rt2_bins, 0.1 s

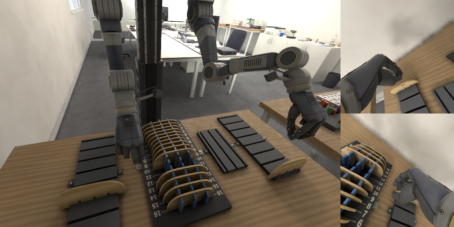R 541 -187 116, 2 1 -100, 100 -4 2, 14, tips 15 32 124, 24 61 126, 7 61 125, -10 40 66, -22 39 59. L 672 289 206, 6 1 -100, -100 0 -6, 0, tips 16 -42 124, 24 -51 126, 6 -50 125, -10 -41 61, -21 -40 56. Base. Camera 877 -217 517, -76 30 -58, 33 94 6

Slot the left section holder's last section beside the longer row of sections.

0 128 126 128 128 128 128 218 128 128 128 128 128 128 128 128 128 128 128 128 128 128 128 128 128 128 128 128 128 255 128 128 128 128 128 128 128 128 128 128 128 128 128 128 128 128 128 128
